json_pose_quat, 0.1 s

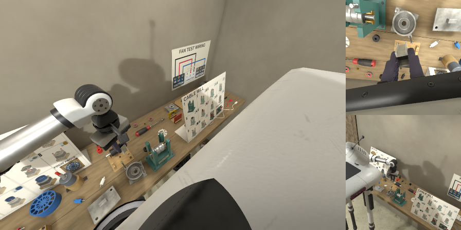R 541 -61 210, 0 1 -100, -36 93 1, 19. Base. Camera 232 -54 608, 54 -48 -69, -66 -75 0
{"arm": {"position": [0.541, -0.061, 0.210], "rotation": [0.001, -0.185, 0.983, 0.004], "gripper": 0.019}, "base": [0.000, 0.000, 0.000]}

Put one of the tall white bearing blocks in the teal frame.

{"arm": {"position": [0.523, -0.110, 0.212], "rotation": [0.000, -0.089, 0.996, -0.001], "gripper": 0.010}}
